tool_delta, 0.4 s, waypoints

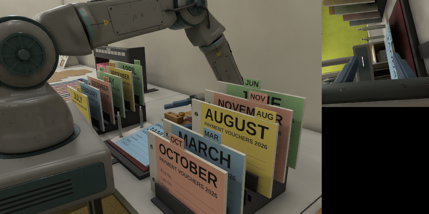R 16 283 747, -99 14 -4, 14 99 -1, 67. Base. Camera 364, -1 31 95, 100 5 0

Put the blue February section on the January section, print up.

R506440495474498485457
